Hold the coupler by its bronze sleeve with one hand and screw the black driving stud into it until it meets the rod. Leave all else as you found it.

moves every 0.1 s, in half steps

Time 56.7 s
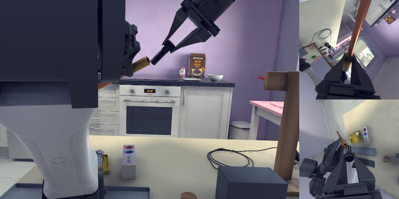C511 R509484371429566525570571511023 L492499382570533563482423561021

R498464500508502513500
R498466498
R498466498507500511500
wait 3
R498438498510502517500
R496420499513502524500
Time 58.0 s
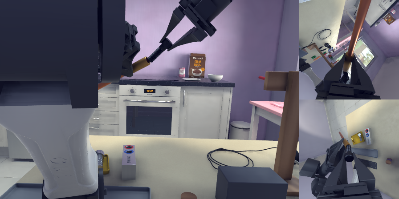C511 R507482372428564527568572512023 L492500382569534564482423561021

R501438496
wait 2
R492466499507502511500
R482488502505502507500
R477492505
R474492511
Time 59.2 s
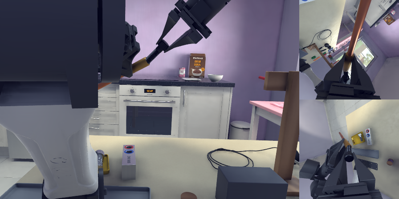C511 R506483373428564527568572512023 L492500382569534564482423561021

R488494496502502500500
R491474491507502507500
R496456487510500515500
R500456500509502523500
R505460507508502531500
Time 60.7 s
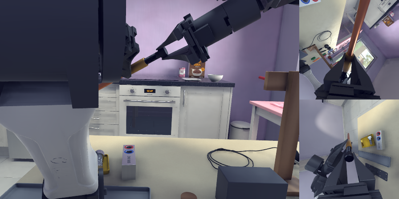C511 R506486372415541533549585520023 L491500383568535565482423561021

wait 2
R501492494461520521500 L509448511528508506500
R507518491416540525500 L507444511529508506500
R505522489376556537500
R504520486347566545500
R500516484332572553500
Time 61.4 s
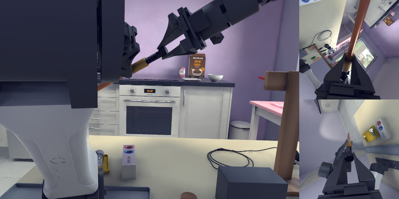C511 R506486372415541532536591480023 L492500382568535564481423561021

R497512479323576558500
R491504475319574561500
R485496474316572565500 L502446514531506510500
R477478477317568573500
R473458478320566580500
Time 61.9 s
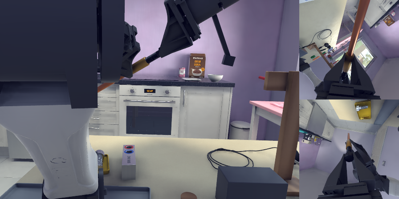C511 R506486373415540533484540410023 L492500382569534564480424562021

R475442479322564584500
R481426477323562588500
R482420482323562590500
R484416486325562592500
R485414490325564594500
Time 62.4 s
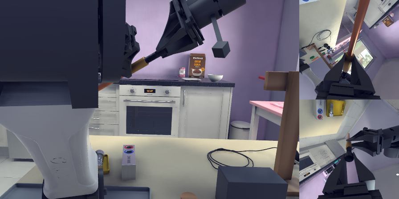C511 R506487374415540534449445434023 L491500383568535565480424562021

R491414493327566593500
R495424491327570591500
R499438492333572587500
R499440492370556572500
R501442496410540557500
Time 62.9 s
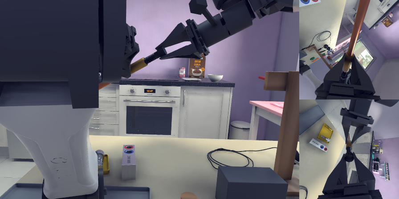C511 R506487372414539534469409526023 L491500383567535565481423561021

R500440500
hold
R500446500489508523523
R505466495492502515500
R509492489498494502500
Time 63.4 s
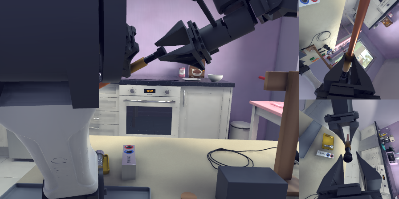C511 R506485373414537535483415549046 L491500383567535566481423561021

R516530486527476477500
R520558484566456454500
R520562488607440437500
R516546500638428431500
R513532512656420431500
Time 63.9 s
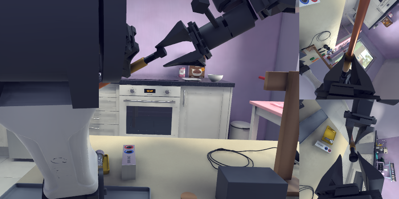C511 R507489371415542532461409516046 L491500383567535566481423561021

R512526516666416431500
R514524518670416429500
R510520517675416428500
R504514517675416428500
R501506520676416430500
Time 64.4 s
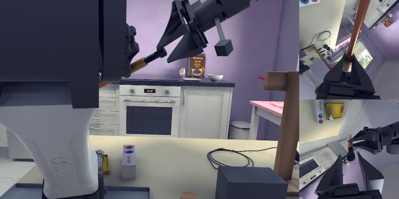C511 R508488372415541533450454426046 L491500383567535566481423561021

R501486524680420434500
R501466524685422439500
R497456520687424441500
R494450513687424441500
R495448507687424441500
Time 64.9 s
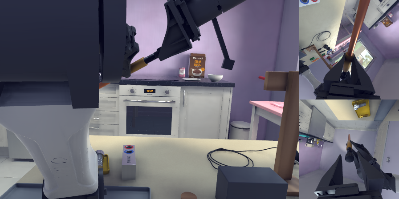C511 R506487374414540532491549414046 L491500383567535566481423561021

R496442501689422444500
R499450494687418443500
R502462488679418444500
R502468486643434458500
R498466488602454475500
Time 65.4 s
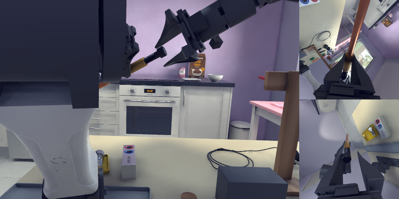C511 R507488373414542530542591492046 L491500383567535566481423561021

hold
hold
R506442503523494507490
R512432514517500510460
R514434516513502510464
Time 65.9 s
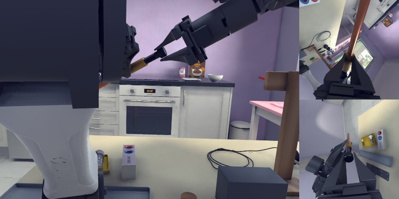C511 R505486373414540531547586519023 L491500383567535565481423561021

hold
R513438510
R513446512502506512500 L509448509
R519488512466524514500
R525530511421544518500
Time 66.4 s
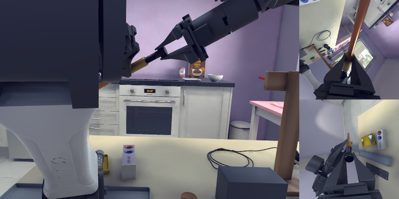C511 R506486373414541531547586518023 L491500383568534565481423561021

R526540505379562531500
R520544499348576539500 L505450511529508510500
R517544494331584545500 L503450510
R515542490320586547500
R514540486316586549500
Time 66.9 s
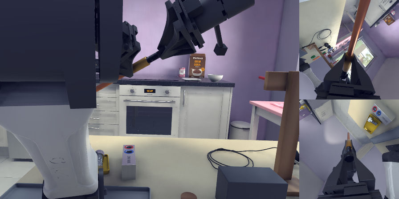C511 R506486373413540530519582446023 L492500382569534564481423561021

R508534483314586551500
R500520482315582557500
R494504481315580561500
R495490477316576565500
R497478473316574567500
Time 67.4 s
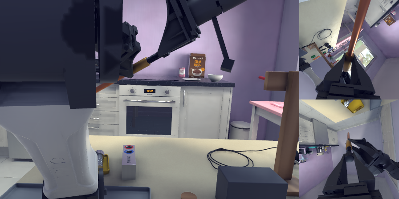C511 R506487374413537532466502406023 L492500382569534564481424562021

R495470473316572569500
R493464475315570571500
R491458477317570575500
R493454479317572575500
R495462479319576575500
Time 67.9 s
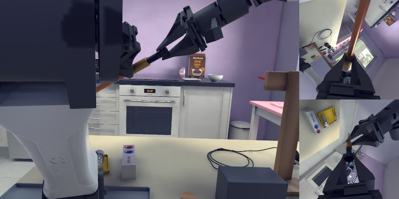C511 R507487373415539534450419468023 L492500382569534564481424562021

R496470481326574570500
R496472485361558559500
R496472487404540542500
R495472489442522529500
hold
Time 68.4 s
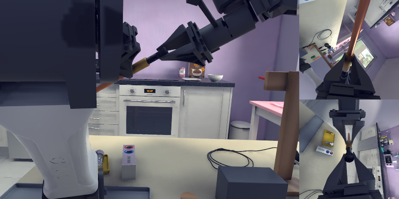C511 R506487372415541534476414545023 L492500382569534564481424562021

hold
R507480491488500513523 L500446514
R513490494497492508500 L500446514533508512500
R519518492530474488500
R523544491569454465500
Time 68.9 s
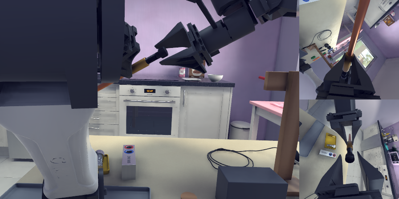C511 R506488372415541532479416551046 L492500382568535564481423561021

R526544501610438448500
R525538509639428437500
R517524512658418434500 L502446514531506510500
R513522512666414433500
R512524516670414429500
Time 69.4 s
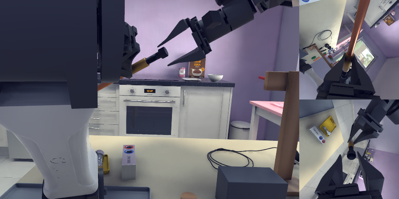C511 R509489373415541532451415478046 L492500382569535564482423561021

R510522519674414430500
R506514519676414430500
R503504523678416432500
R501480526682420437500
R499458526685422441500
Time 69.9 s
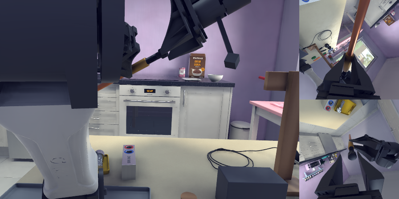C511 R509488374414540532462491408046 L492500382569535564482423561021

R495448522687424443500
R492442515687424443500
R491440509688422446500
R494444499689422444500
R499454492687420443500
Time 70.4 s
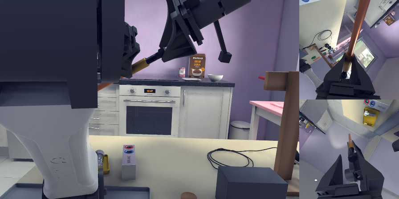C511 R507486375413540530513577438046 L492500382569535564482423561021

R502464486679422444500
R502468486645438458500
hold
R497460492566474488500
hold
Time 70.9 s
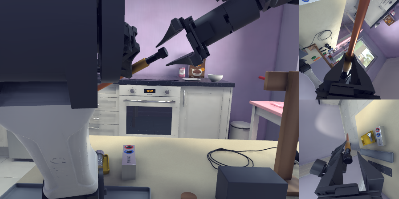C511 R507487374414542530547588511046 L492500382569535564482423561021

hold
R503468492516496504460
R505472493511498505460
R505474493509498505460
R505472493507498507477
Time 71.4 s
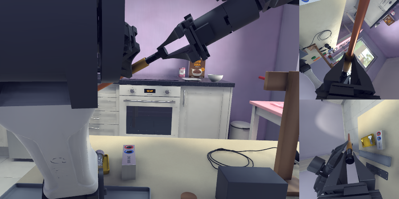C511 R507485374414541530548586518023 L492500382569535564482423561021

R505476493501502508500
R513504496462520511500
R521530497419542518500
R523538495377560529500
R521540493346574539500
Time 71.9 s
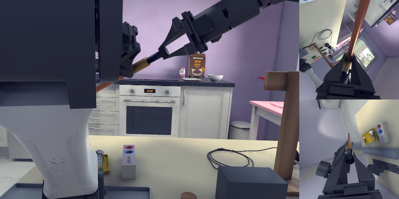C511 R507486374414541530539591489023 L492500382569534564482423561021

R517538490329580545500
R512536481322584548500 L496448516
R509532477318584551500
R505524474316584553500
R497508475317580559500
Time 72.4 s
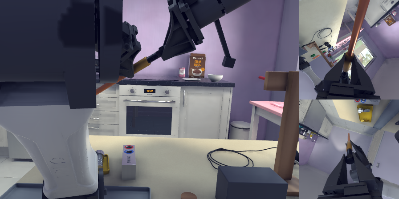C511 R508488374414540531491548413023 L493500382570534563479425563021

R489492476316578565500
R491478475318576567500
R495466473318574569500
R493456475317574571500
R493452479319574574500
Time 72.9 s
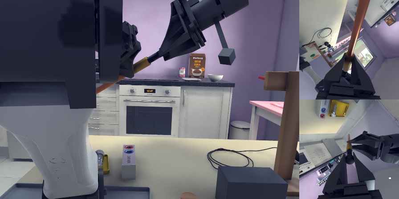C511 R507489372414540532451453426023 L493500382570534563479425563021

R492448485319574575500
R496446487321576576500
R500454488319578574500
R502464488326578568500
R503468490360562555500
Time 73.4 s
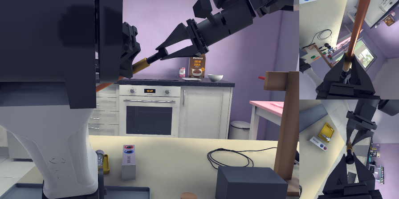C511 R506487371414539532465408519023 L492500382569535564481424562021

R505472493
hold
hold
R511482495480504514523
R515490494493496509500 L498444516
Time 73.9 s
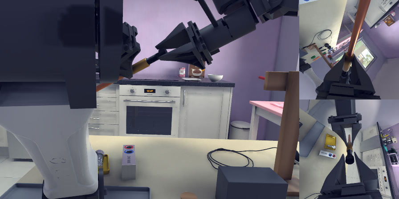C511 R506487371414540532480416551040 L492500382569535564481424562021

R517518492530476490500
R521542493571456469500 L498444514533506512500
R524542505613440454500
R522540515642430444500
R518528520661422440500
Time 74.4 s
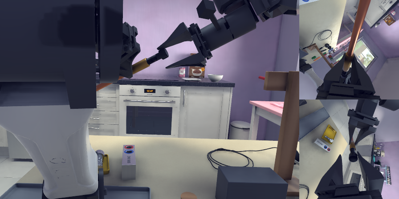C511 R508490371414541530460409508046 L492500382569535564482423561021

R513524522669418437500
R513522528674418436500
R510516532678418434500
R504508529678418434500
R501498526682420435500
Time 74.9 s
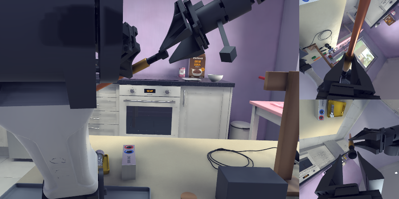C511 R509488375413538530455461420046 L492500382569535564482423561021

R499476524685422439500
R499458522689426444500
R497450520689428444500
R494440513690428446500
R493438505692428448500
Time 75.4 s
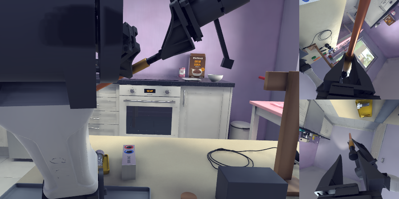C511 R507486376412537529497557418046 L492500382568535564482423561021

R496442498690428448500
R501456492690426446500
R502468488682428447500
R502472488647442458500
hold
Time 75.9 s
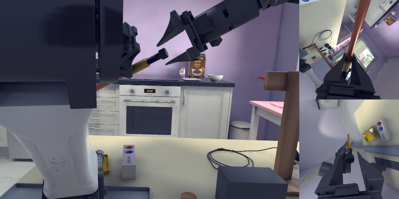C511 R507487374413540528542591499046 L492500382568535564482423561021

hold
hold
R503460492526492505460
R507468493516496504460
R507472493511498505463
